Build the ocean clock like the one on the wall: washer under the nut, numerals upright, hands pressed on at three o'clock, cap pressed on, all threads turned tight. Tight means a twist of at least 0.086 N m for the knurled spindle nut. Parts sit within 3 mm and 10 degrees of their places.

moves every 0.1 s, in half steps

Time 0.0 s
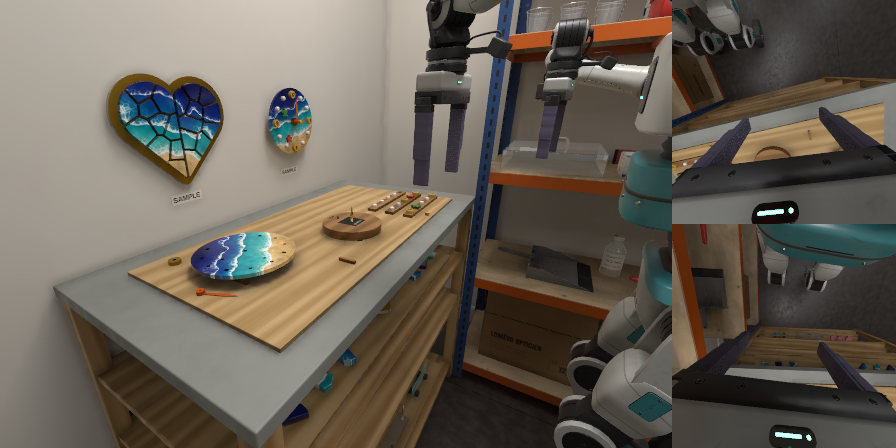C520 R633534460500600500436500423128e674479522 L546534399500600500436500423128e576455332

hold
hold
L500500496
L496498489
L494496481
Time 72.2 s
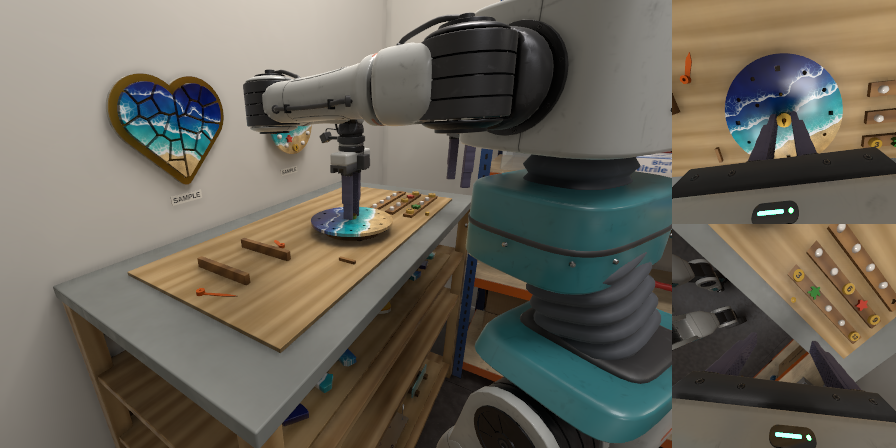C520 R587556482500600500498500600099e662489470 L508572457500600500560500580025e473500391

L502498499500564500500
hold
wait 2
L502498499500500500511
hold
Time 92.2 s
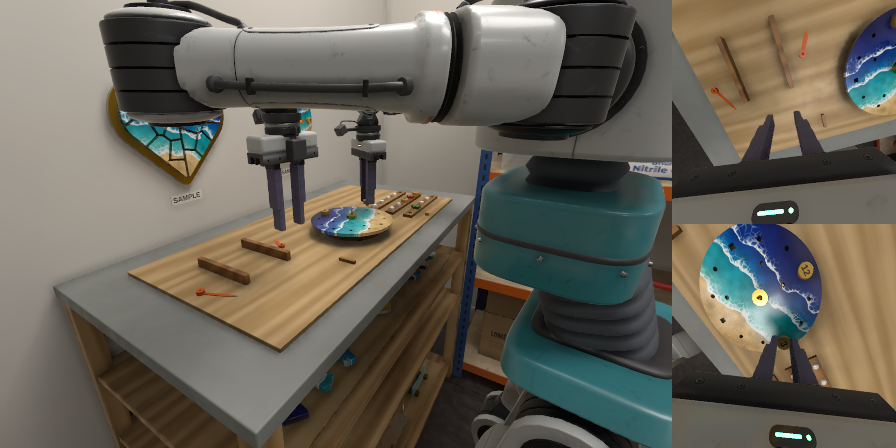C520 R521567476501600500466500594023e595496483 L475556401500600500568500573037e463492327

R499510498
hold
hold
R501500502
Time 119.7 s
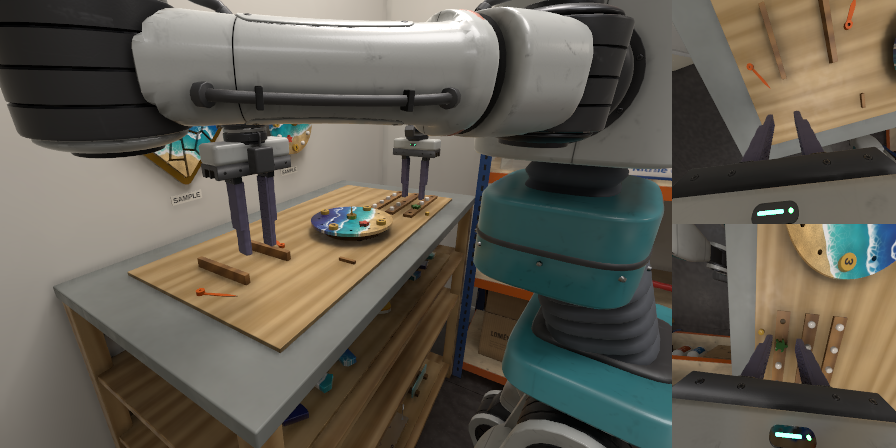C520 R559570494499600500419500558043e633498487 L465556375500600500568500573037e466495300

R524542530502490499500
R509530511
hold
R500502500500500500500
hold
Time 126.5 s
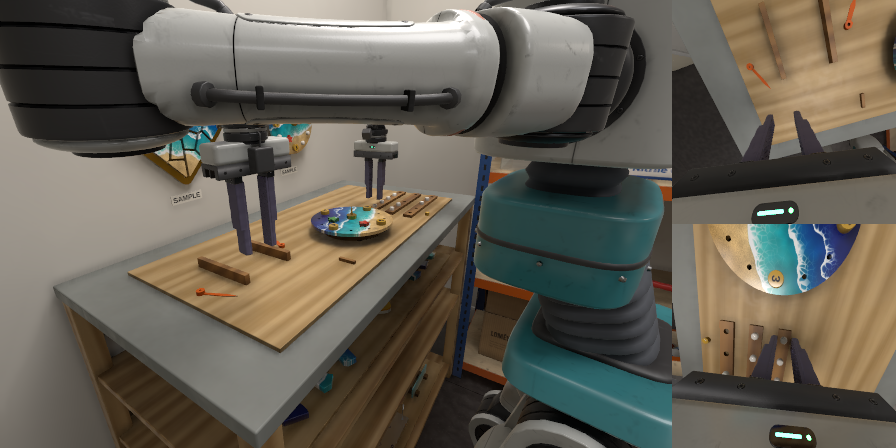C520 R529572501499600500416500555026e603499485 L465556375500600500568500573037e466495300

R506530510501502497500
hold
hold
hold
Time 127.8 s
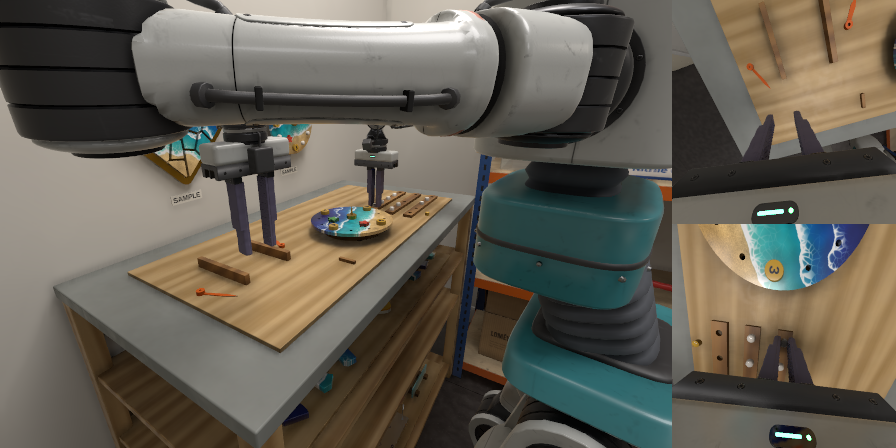C520 R530578502500600500417500556014e603502485 L465556375500600500568500573037e466495300

R496464497
R483450486
R468444472
R448460456
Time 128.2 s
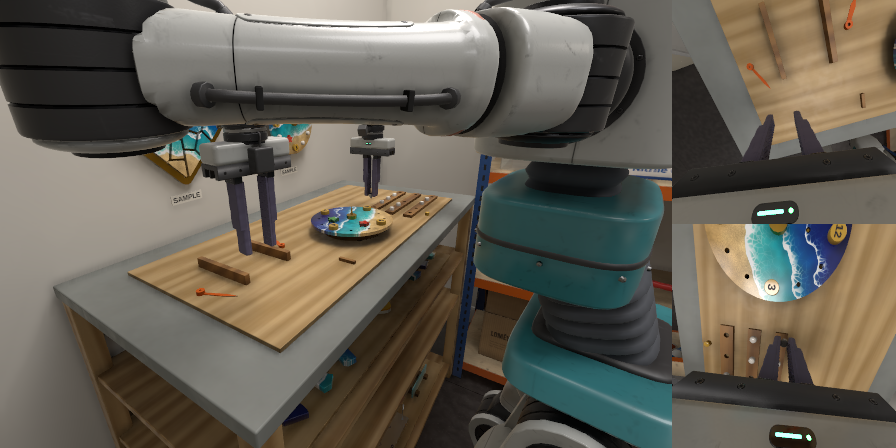C520 R526569499500600500417500556014e600498485 L465556375500600500568500573037e466495300

R429478443
R423488435
R423490435
R424492437
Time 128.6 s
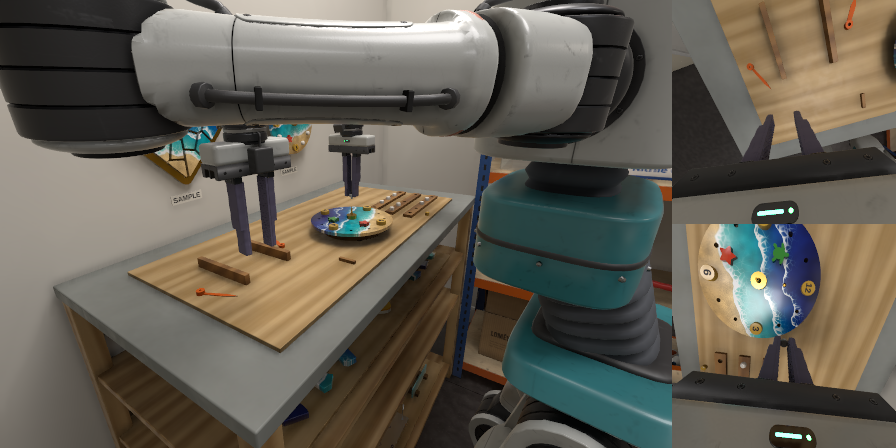C520 R510565486500600500417500555014e585497479 L465556375500600500568500573037e466495300

R428498441
R449518458
R474534478
R492528493
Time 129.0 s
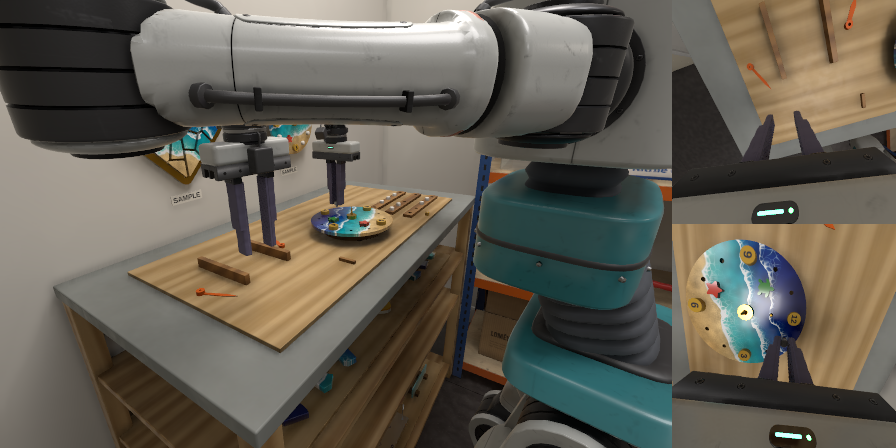C520 R499568477500600500417500555014e574498471 L465556375500600500568500573037e466495300

hold
hold
R501500502
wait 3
R500502500
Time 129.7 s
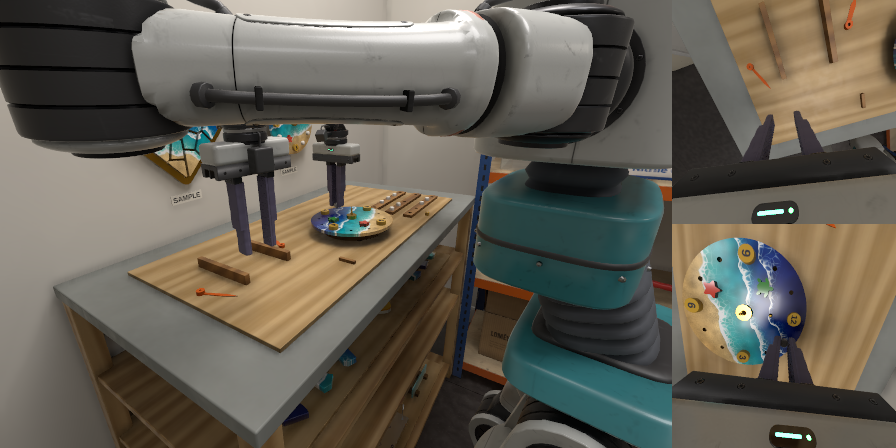C520 R499570477500600500417500556014e574499471 L465556375500600500568500573037e466495300

R500508500
R500512500
hold
hold
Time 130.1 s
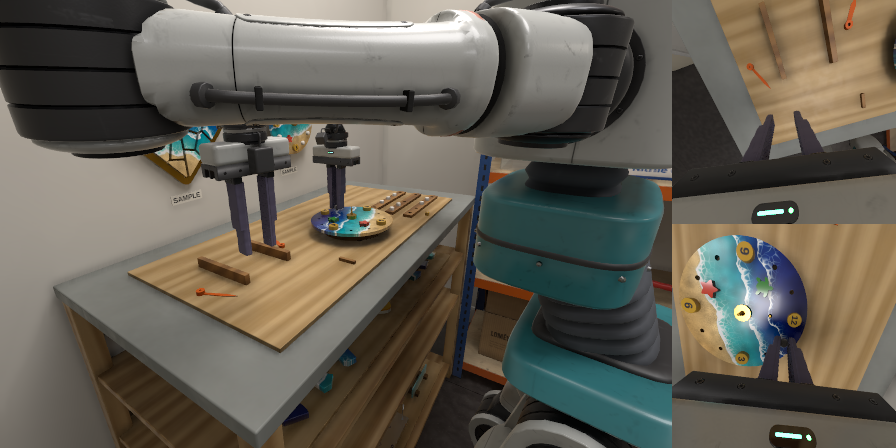C520 R499571477500600500417500556014e574500471 L465556375500600500568500573037e466495300

hold
R500504500
R500508500500500500510
R500508500
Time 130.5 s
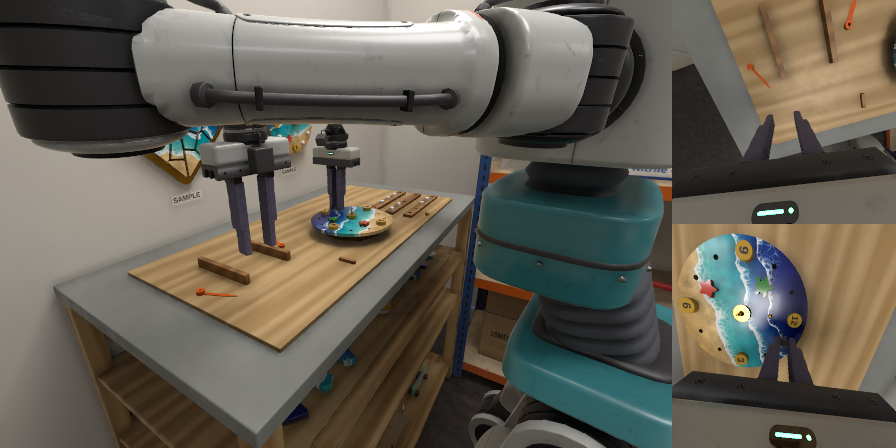C520 R499572477500600500417500556014e574500471 L465556375500600500568500573037e466495300

hold
hold
hold
hold
R500498500
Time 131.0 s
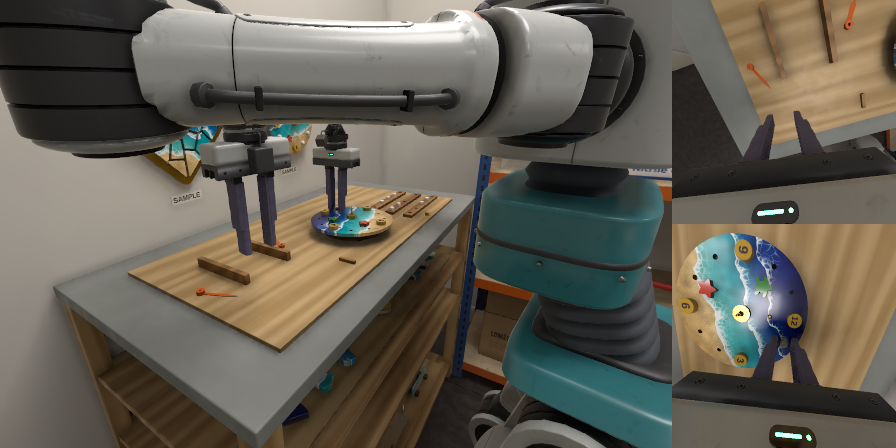C520 R499573477500600500417500555024e574501471 L465556375500600500568500573037e466495300

R500486500
R504472503
R516458516
R535456533500500500503
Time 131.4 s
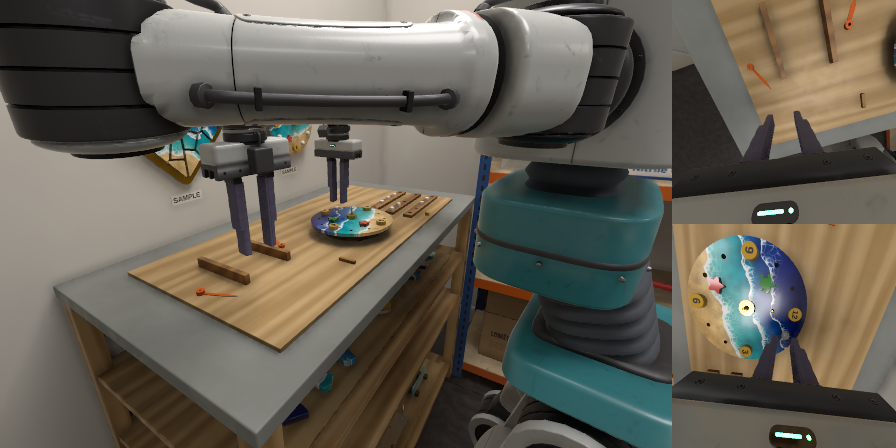C520 R501566479500600500417499555024e575498473 L465556375500600500568500573037e466495300

R554476552
R567500568
R575514573
R574514571
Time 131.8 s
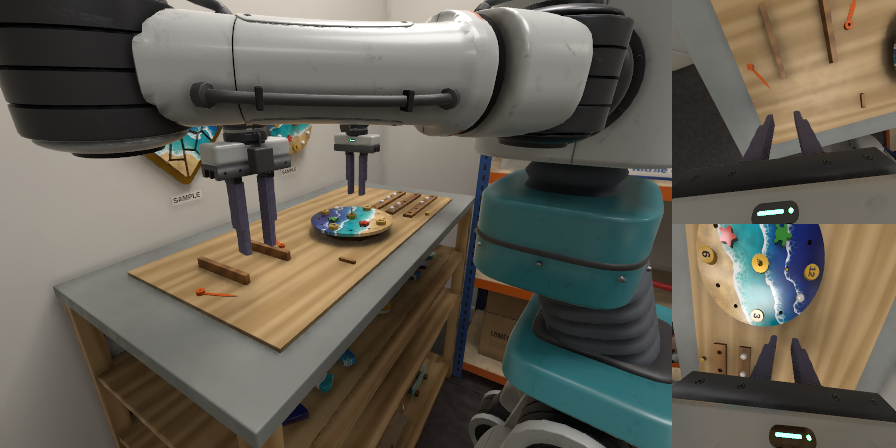C520 R514565491499600500417499555027e589497480 L465556375500600500568500573037e466495300

R574512571
R572514572
R571518570
R568522565
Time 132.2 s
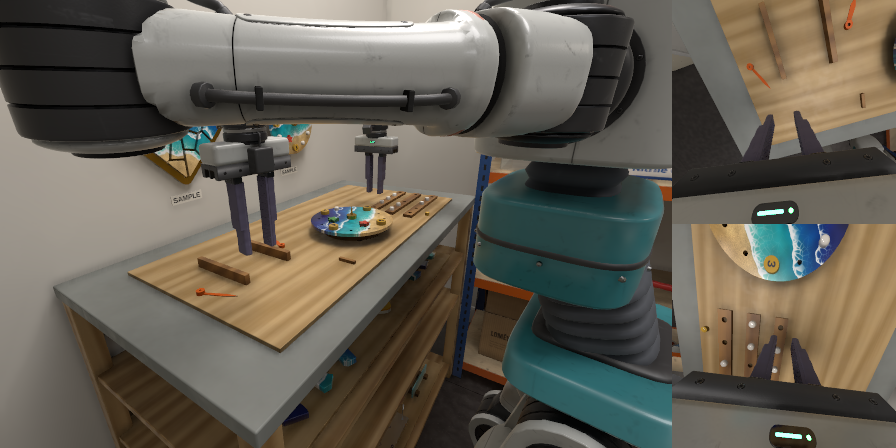C520 R532569508499600500417499555027e602499485 L465556375500600500568500573037e466495300

R548532544
R524540523
R507530508
hold
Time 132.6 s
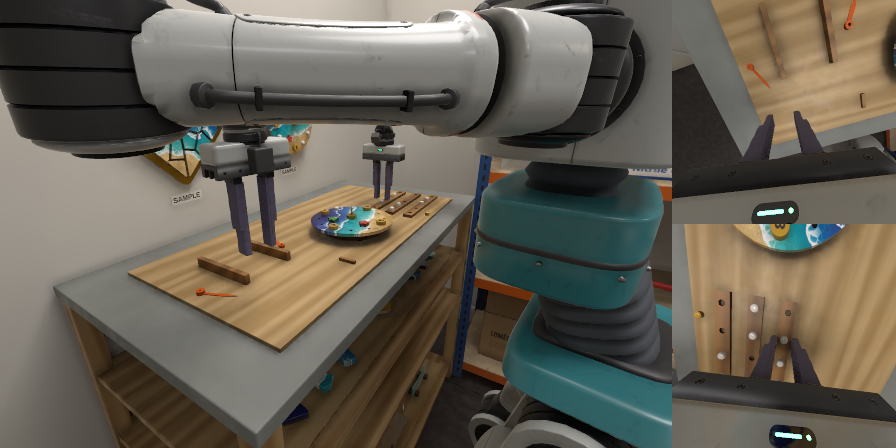C520 R537576513500600500417500555027e607502486 L465556375500600500568500573037e466495300

hold
hold
R499512498
R501524497500500500473
R502520499
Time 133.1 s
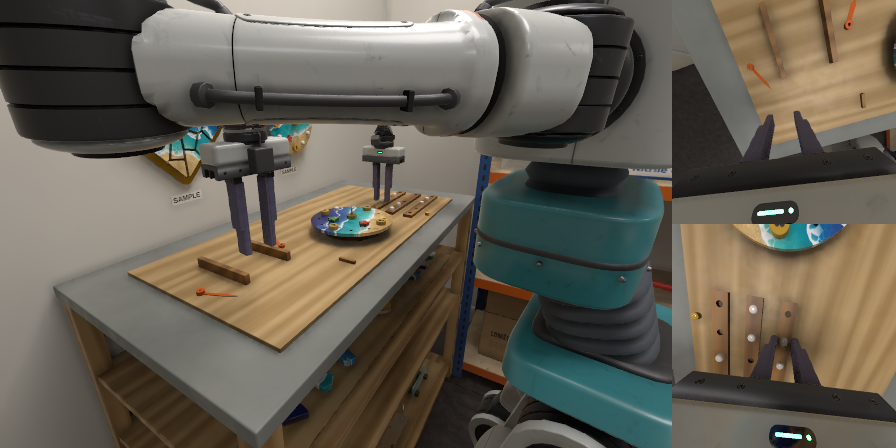C520 R537578513500600500417500555027e607503486 L465556375500600500568500573037e466495300

hold
hold
hold
hold
R500496500
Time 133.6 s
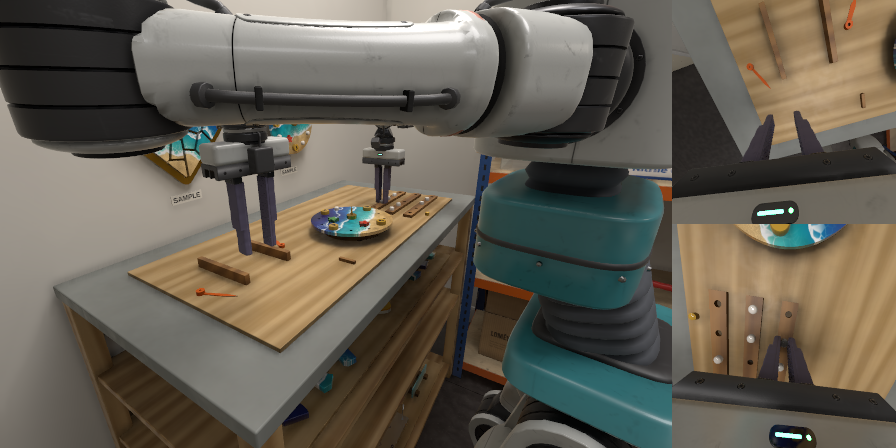C520 R537579513500600500417500555014e607503486 L465556375500600500568500573037e466495300

R500482500
R498464497
R486450483
R471446464499500498500e477470497
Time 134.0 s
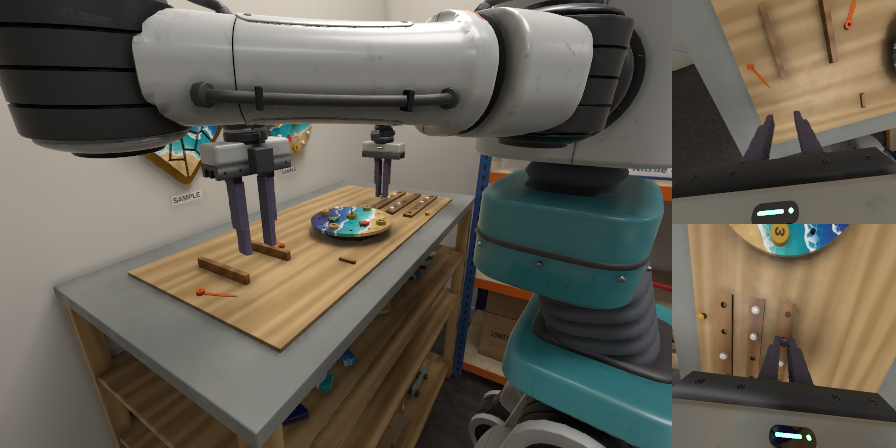C520 R536572511499600500417499556014e607500486 L465556375500600500568500573037e466495300

R453458439
R441478423
R434490415
R433490416
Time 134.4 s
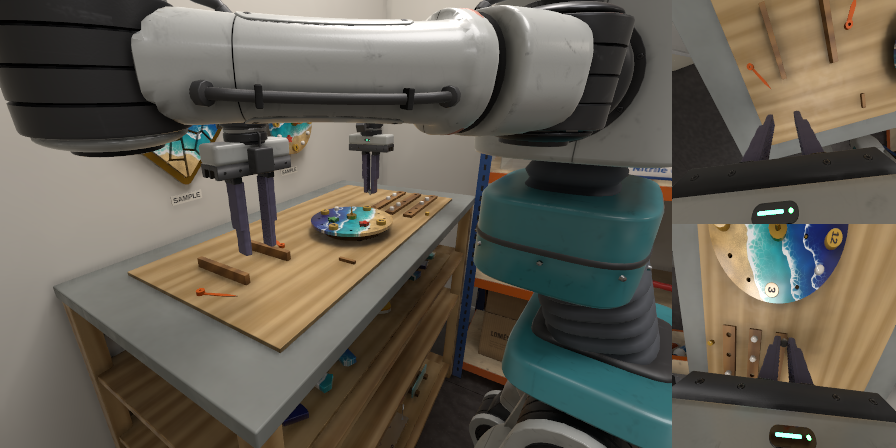C520 R524566496501600500417500555014e597497484 L465556375500600500568500573037e466495300

R434490415
R440496421
R457518444
R477536471
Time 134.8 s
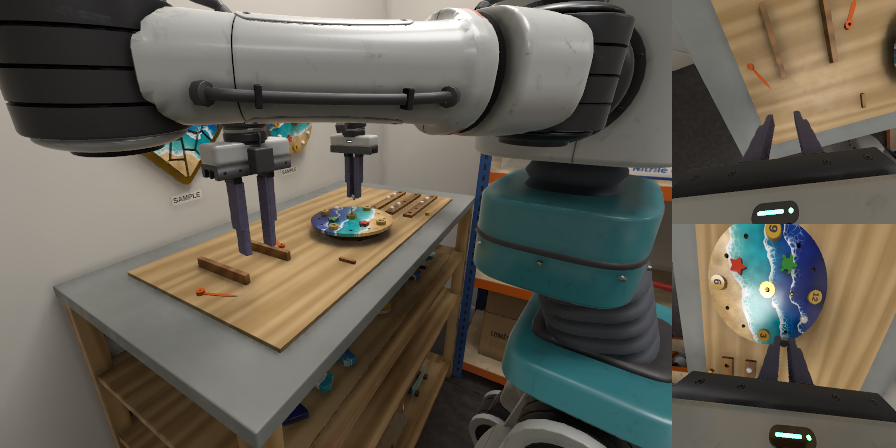C520 R511566480501600500417500555014e586497479 L465556374500600500568500573037e466495300

R492528490
R496510497
hold
R500500500
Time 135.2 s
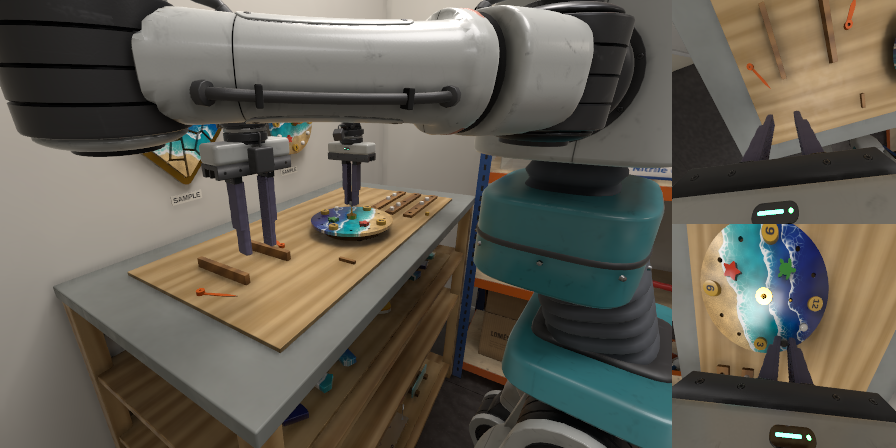C520 R510570479500600500417500555014e585499478 L465556375500600500568500573037e466495300

hold
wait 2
R500502500
R500504500
R500508500
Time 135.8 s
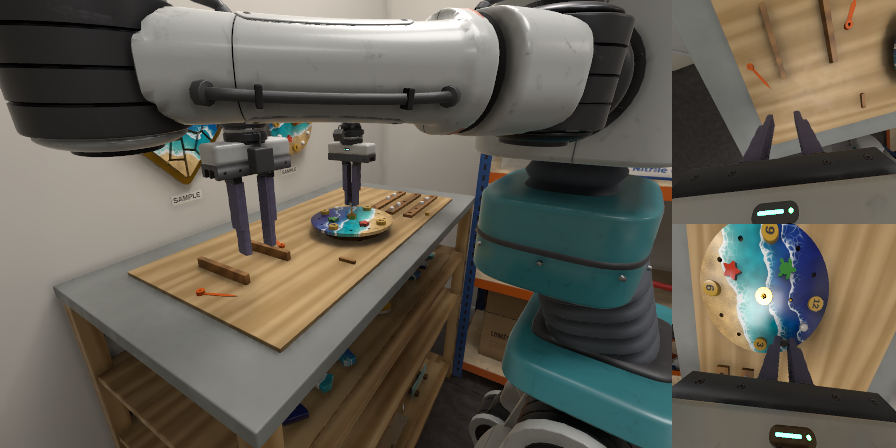C520 R510570479500600500417500555014e585499478 L465556375500600500568500573037e466495300

R500510500
R500508500
hold
hold
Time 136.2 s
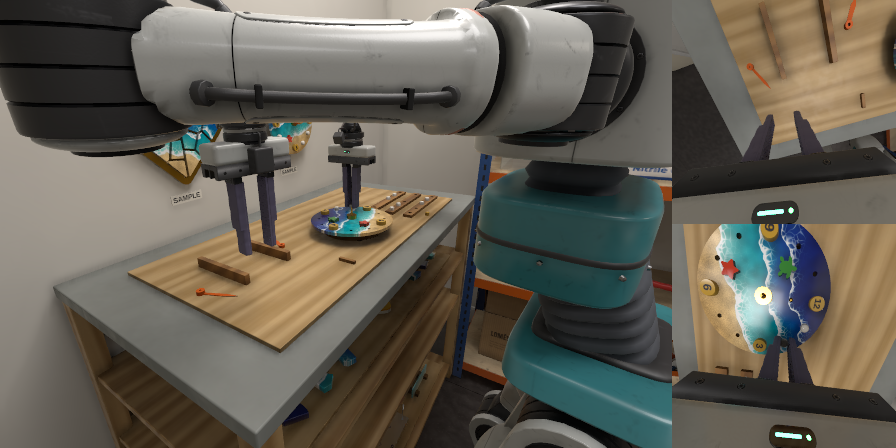C520 R510572479500600500417500555014e585500478 L465556375500600500568500573037e466495300

hold
R500504500
R500508500500500500510
hold
R500502500
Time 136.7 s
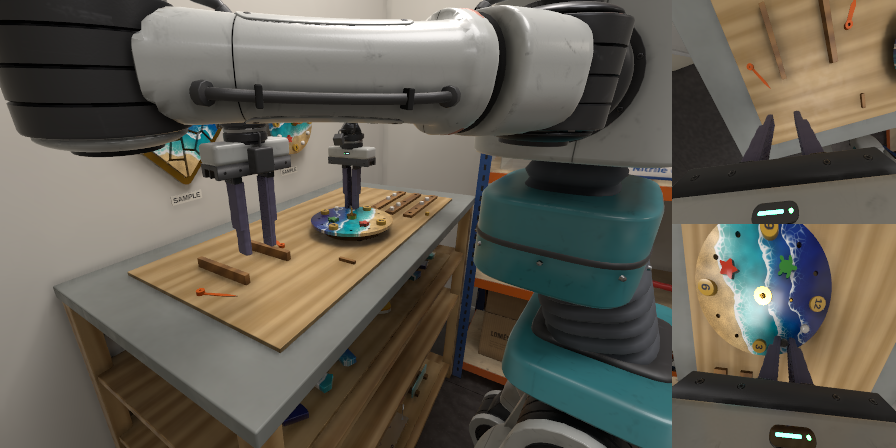C520 R510573479500600500417500555014e585500478 L465556375500600500568500573037e466495300

hold
hold
hold
R500498500
R500486500
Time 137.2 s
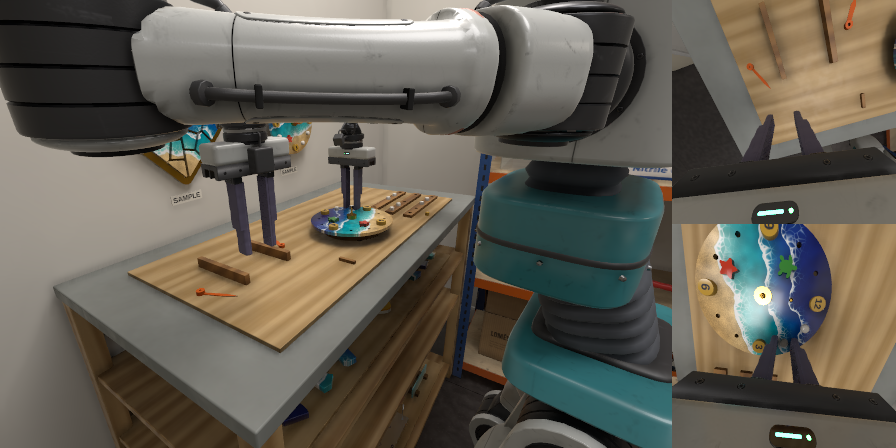C520 R510573479500600500417500555024e585500478 L465556375500600500568500573037e466495300

R502472503
R516460521
R532458542500500500503
R548476565
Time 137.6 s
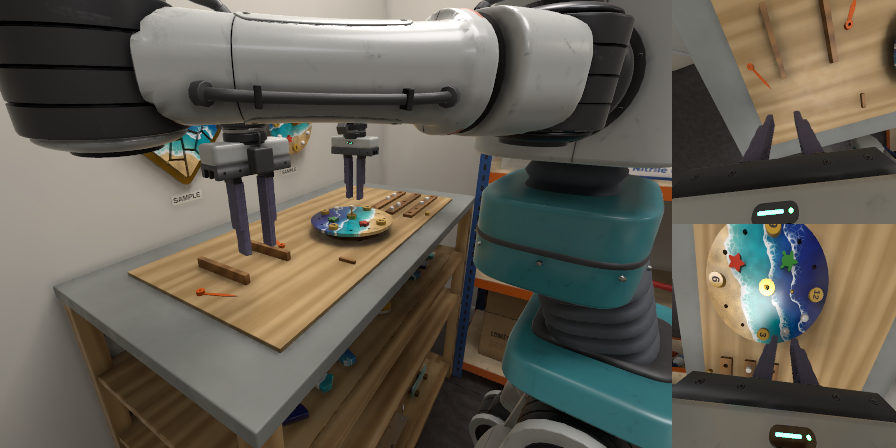C520 R513565483500600500417500555024e588497480 L465556375500600500568500573037e466495300

R559500582
R565512588
R565514588
R565512588
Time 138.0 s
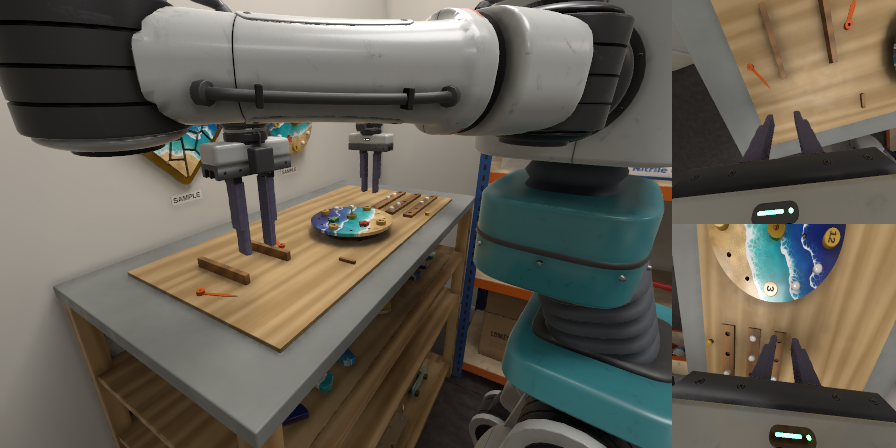C520 R527566502500600500417500555027e600498485 L465556375500600500568500573037e466495300

R565512588
R565514588
R561520581
R543534556
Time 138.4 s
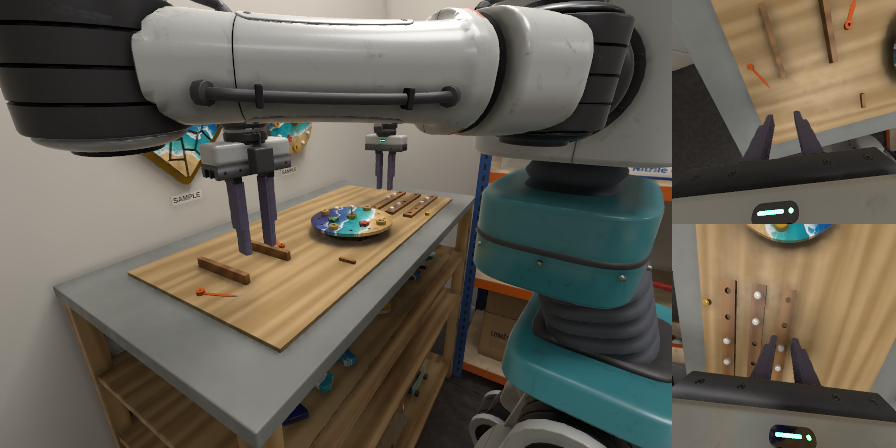C520 R539569518500600499417500555027e608499487 L465556375500600500568500573037e466495300

R521542529
R508530510
R501510502
hold
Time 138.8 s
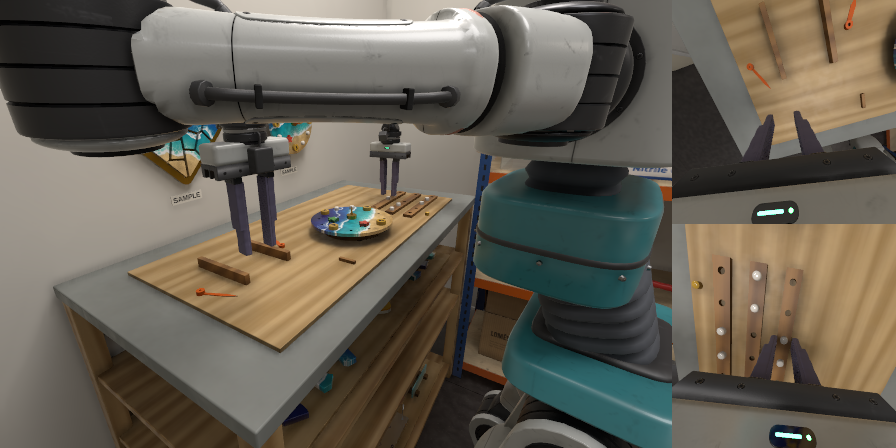C520 R544575524500600500417500555027e609502487 L465556375500600500568500573037e466495300

hold
R499514498
R499524498500500500473
R500518500
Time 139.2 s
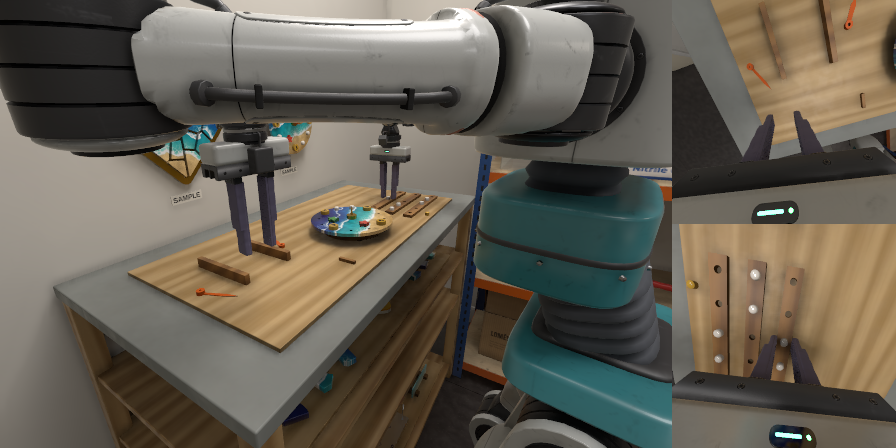C520 R544579523500600500417500555027e609503486 L465556375500600500568500573037e466495300

R500506500
hold
hold
hold
R500496500
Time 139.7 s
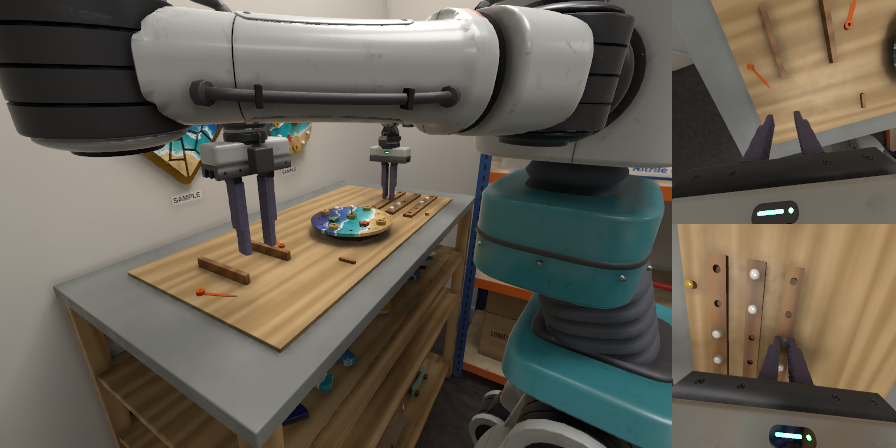C520 R544579523500600500417500555014e609503486 L465556375500600500568500573037e466495300

R500482500
R499464498
R495450482
R489448460
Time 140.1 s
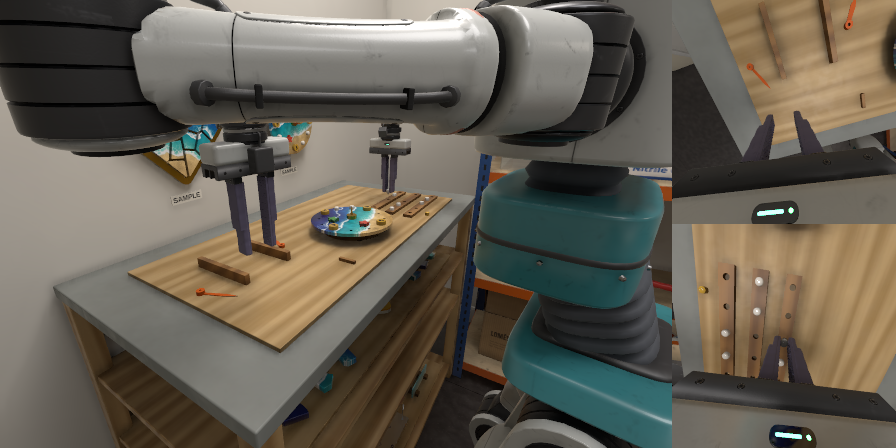C520 R543571521500600500417500555014e610500487 L465556375500600500568500573037e466495300

R485462435e515478503
R478482416e508482502
R476492408e503490501
R475494406e496498500
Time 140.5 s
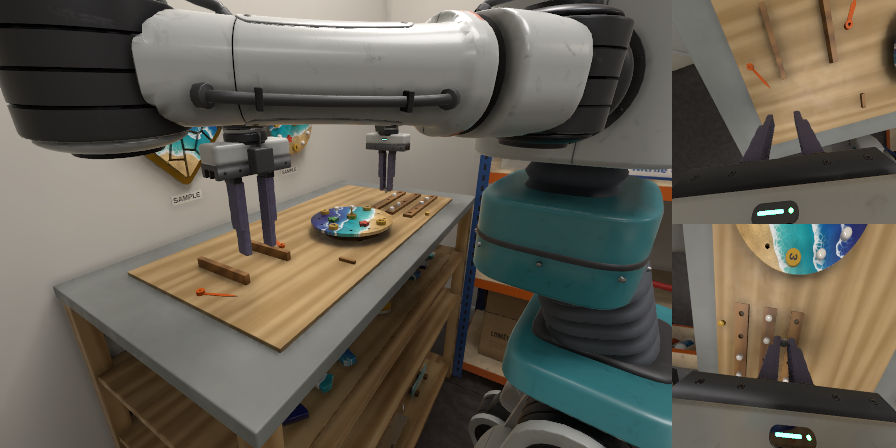C520 R538566503500600501417500555014e612497487 L465556375500600500568500573037e466495300

R475494406
R473492407
R473492407
R475494406
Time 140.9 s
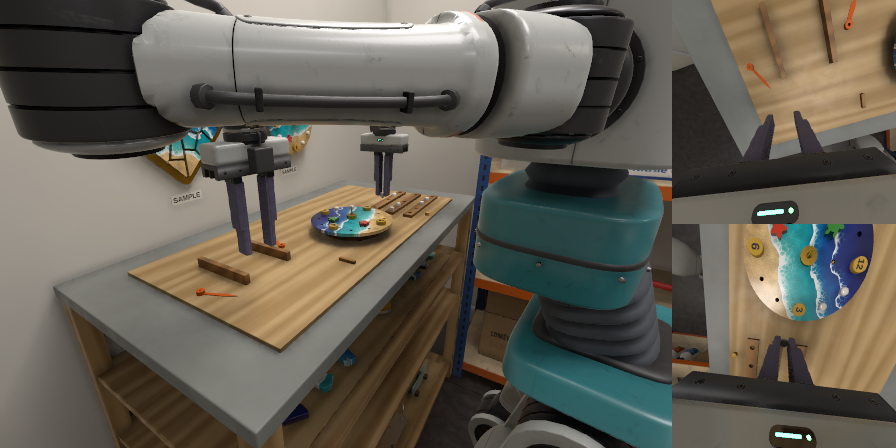C520 R533565485500600501417500556014e608496487 L465556375500600500568500573037e466495300

R476498408
R477504414
R484520443
R492534473
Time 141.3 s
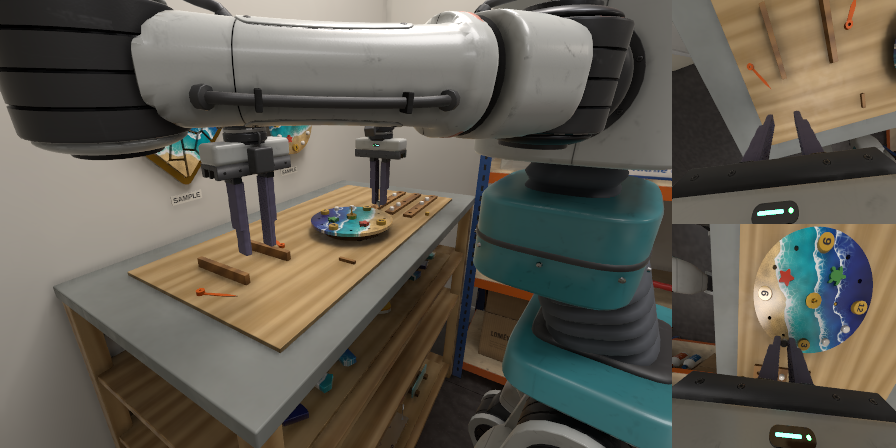C520 R528567468501600500417500556014e601497485 L465556374500600500568500573037e466495300

R498526492
R499510498
hold
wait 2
R500502500
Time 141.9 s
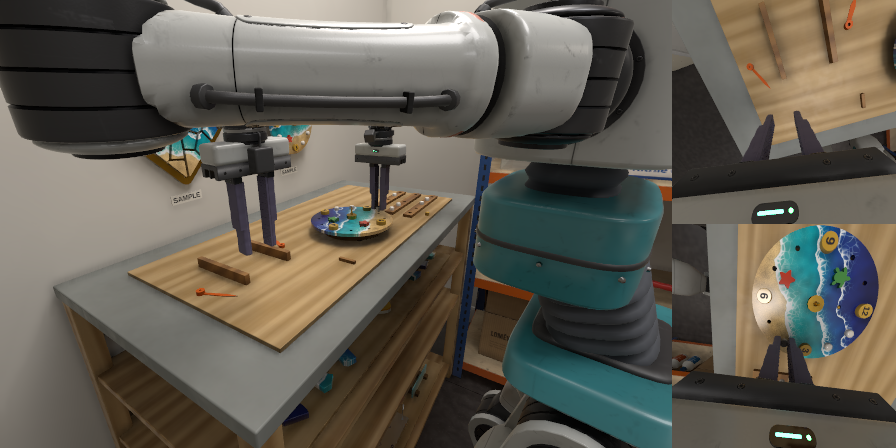C520 R528570467500600500417500555014e601499485 L465556375500600500568500573037e466495300

hold
R500508500
R500510500
R500508500
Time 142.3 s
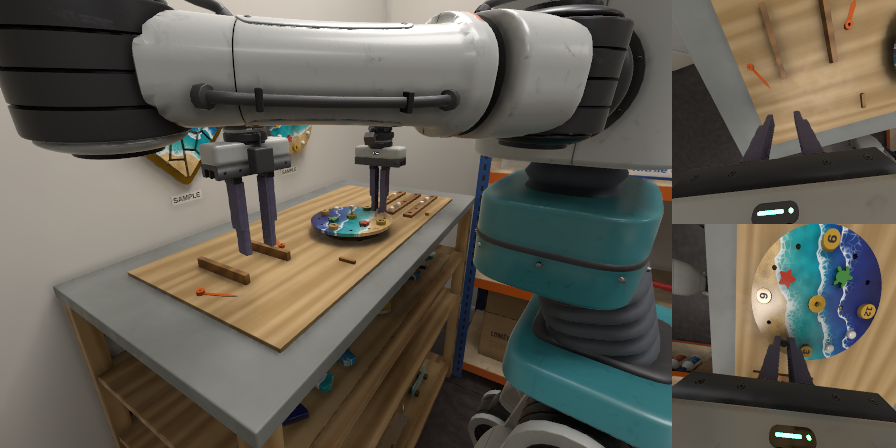C520 R528571467500600500417500555014e601500485 L465556375500600500568500573037e466495300

hold
hold
hold
R500504500
R500508500500500500510
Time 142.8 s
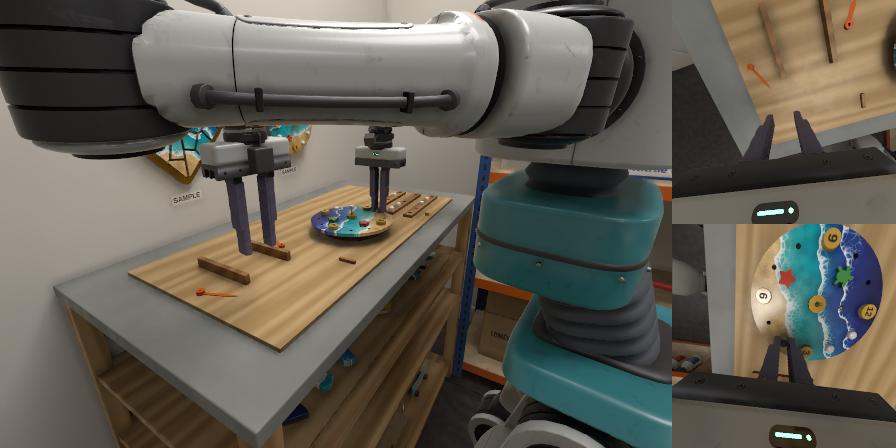C520 R528572467500600500417500555014e601500485 L465556375500600500568500573037e466495300

hold
hold
hold
hold
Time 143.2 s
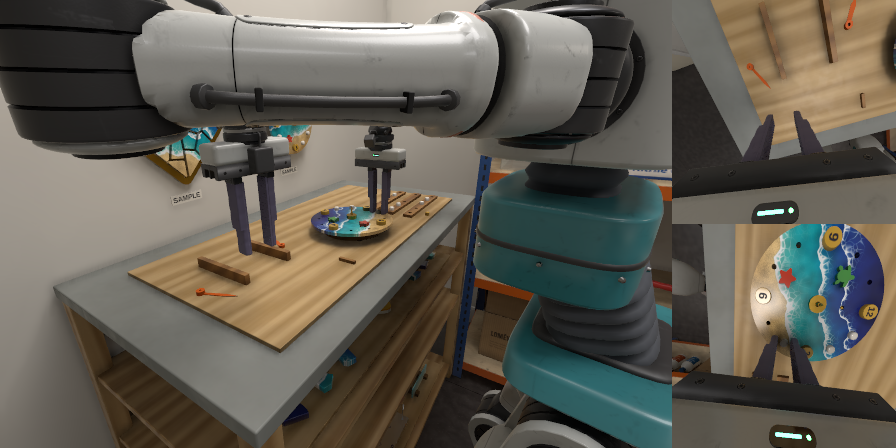C520 R528573467500600500417500555024e601500485 L465556375500600500568500573037e466495300

hold
R500498500
R500486500
R502472503
R507458521
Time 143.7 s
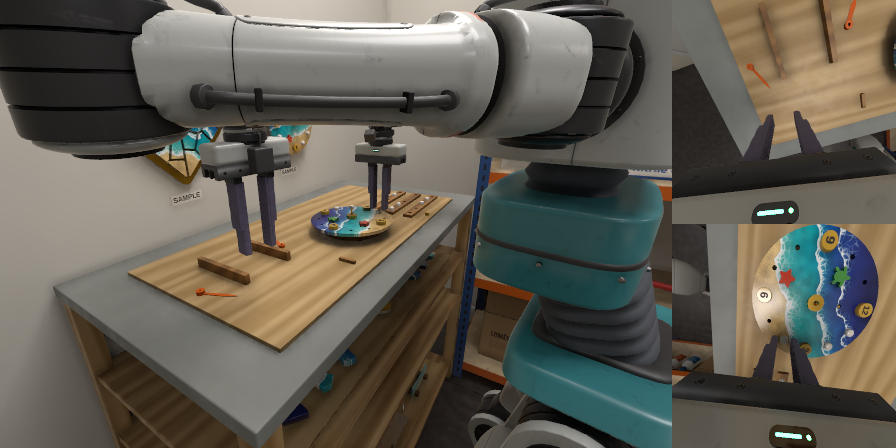C520 R528570467500600500417500555024e601499485 L465556375500600500568500573037e466495300

R514456542500500500503
R522474568
R527498586
R531508593
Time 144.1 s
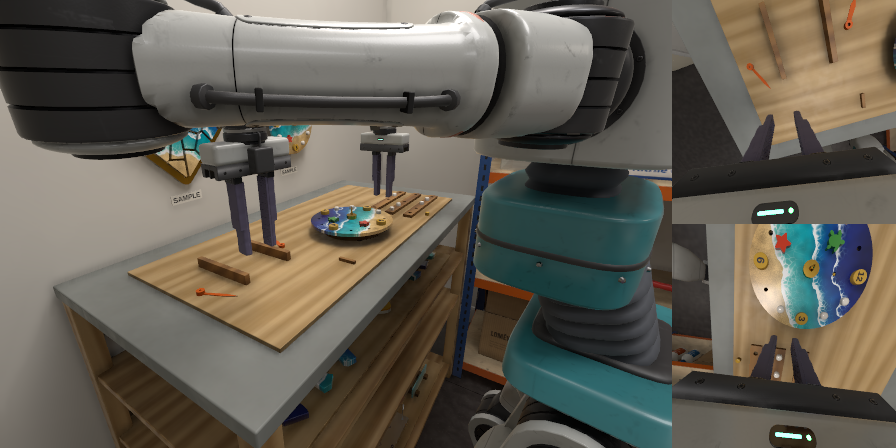C520 R534564483500600500417500555027e608497487 L465556375500600500568500573037e466495300

R532510594
R532508594
R530510595e523494503
R529510594e516496500
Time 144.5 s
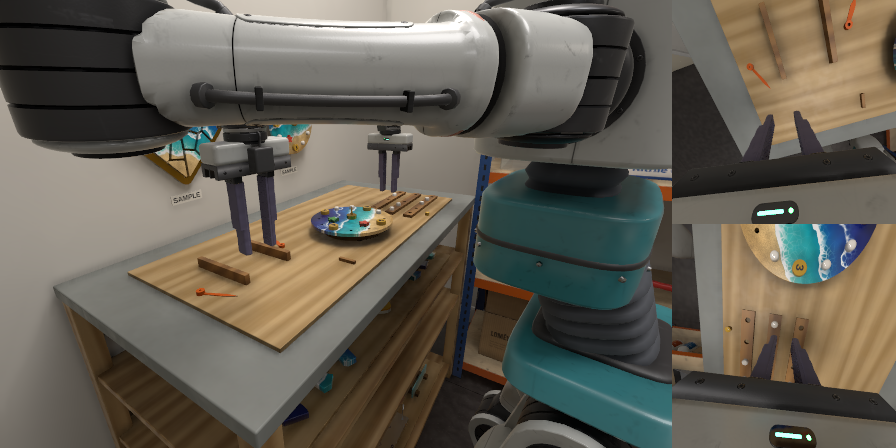C520 R541566504500600499417500555027e614497487 L465556375500600500568500573037e466495300

R529508594
R532508594
R529508594
R530514591
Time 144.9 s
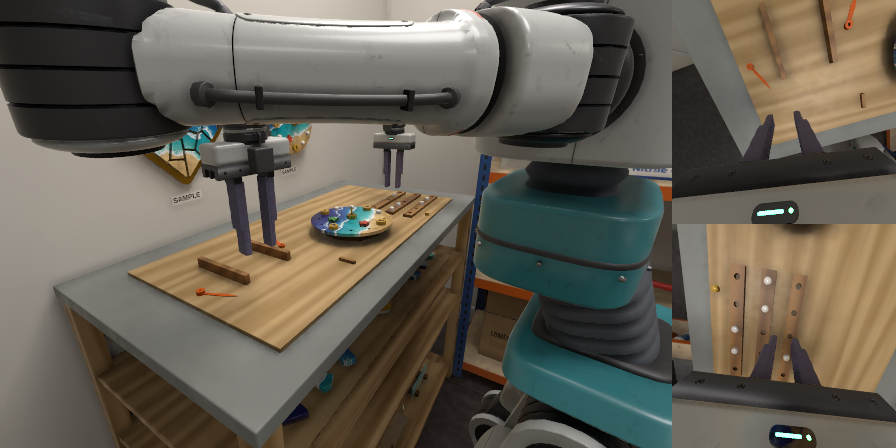C520 R548568524500600499417501556027e613498487 L465556375500600500568500573037e466495300

R529520585
R519532558
R507540528
R500528509
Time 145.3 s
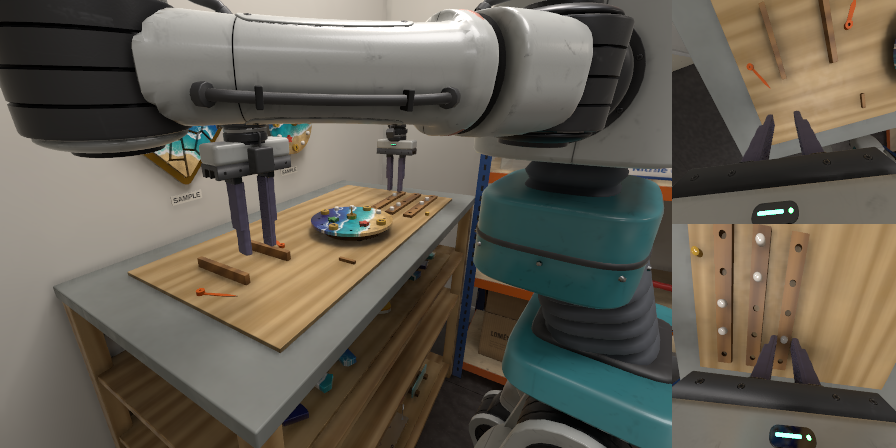C520 R551574534500600499417501555027e608501487 L465556375500600500568500573037e466495300

hold
hold
R499512498
R499524498
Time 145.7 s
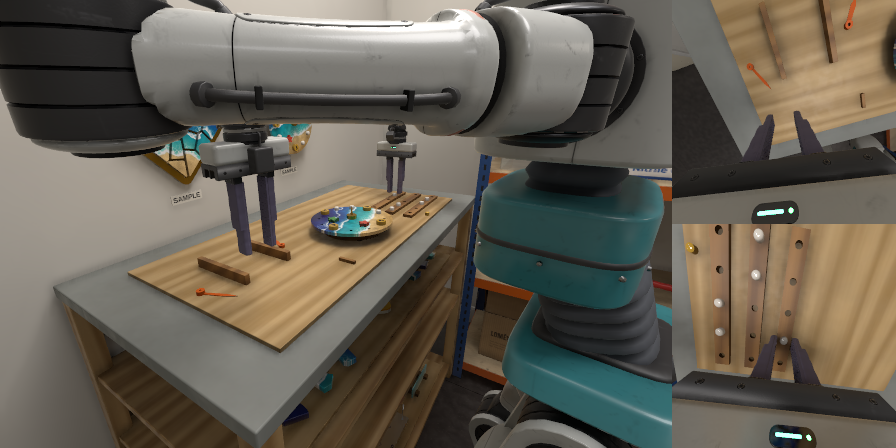C520 R551577534500600500417500555027e608502487 L465556375500600500568500573037e466495300

R499520498
R500506500
hold
R500498500500500500473
hold
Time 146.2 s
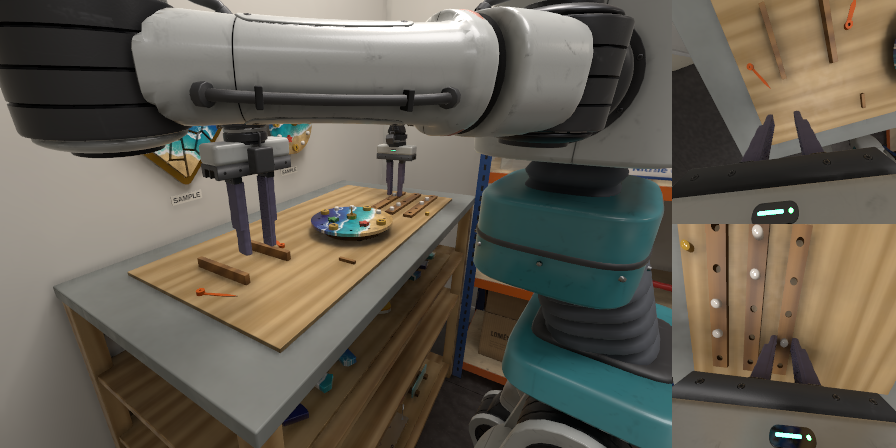C520 R551579534500600500417500555027e608503486 L465556375500600500568500573037e466495300

hold
hold
hold
hold
R500498500
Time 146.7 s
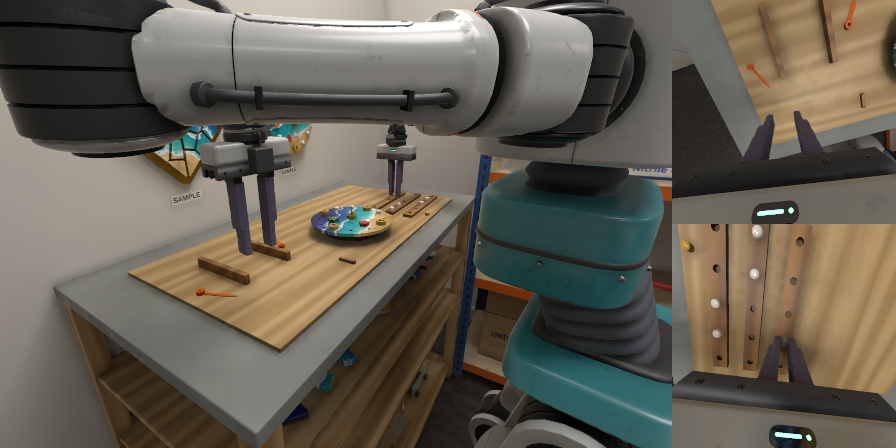C520 R551579534500600500417500555014e608503486 L465556375500600500568500573037e466495300

R500484500
R500466496
R495450475
R488446450
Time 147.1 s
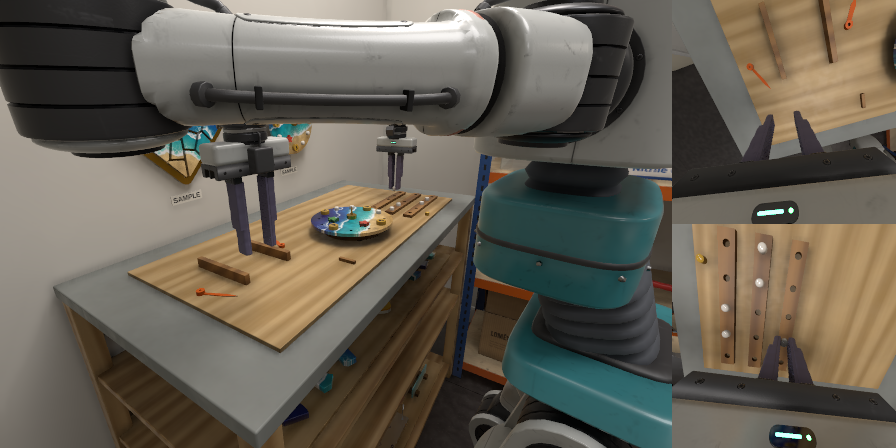C520 R550571531500600500417500556014e611500487 L465556375500600500568500573037e466495300

R481462421
R476484403
R473494394
R472494392
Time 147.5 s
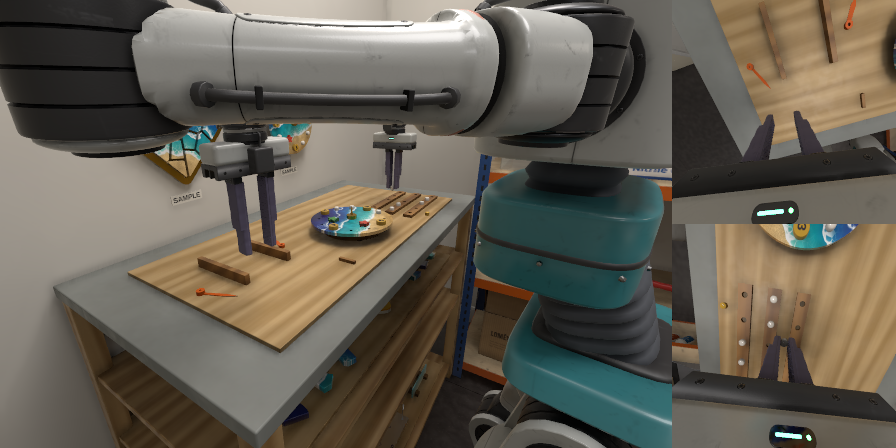C520 R545567513500600501417500555014e616498488 L465556375500600500568500573037e466495300

R474494391498500501500e503492501
R475496393
R473496394
R472494392
